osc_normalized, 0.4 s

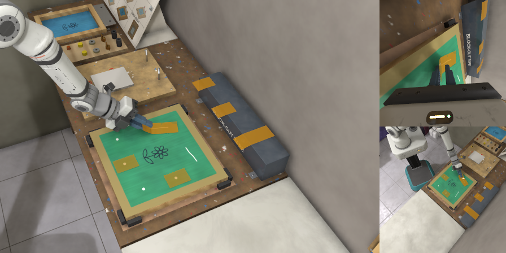R 583 368 52, 77 6 -64, 63 5 77, 12. Base. Camera 641 -498 990, 6 67 -74, 100 -6 3

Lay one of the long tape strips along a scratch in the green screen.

[-0.061, -0.005, 0.020, 0.000, 0.000, 0.000, 0.76, 0.000, 0.000, 0.000]
